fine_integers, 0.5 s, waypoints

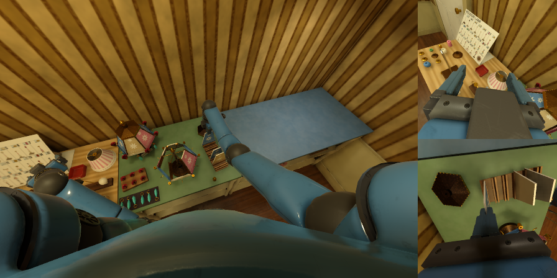R 632 -36 183, -2 1 -100, -94 -34 1, 3. L 349 648 387, 47 76 -46, 85 -52 1, 94. Base. Camera 100 -4 934, 54 -3 -84, -6 -100 0
63161,-3620,18264,25702,-18060,-361,287,34896,64791,38660,-20213,-11407,-12443,9400,0,0,0

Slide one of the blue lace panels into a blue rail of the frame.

60461,1586,26936,20530,-22718,-4778,0,34894,64796,38656,-20215,-11407,-12443,9400,-16,11,2
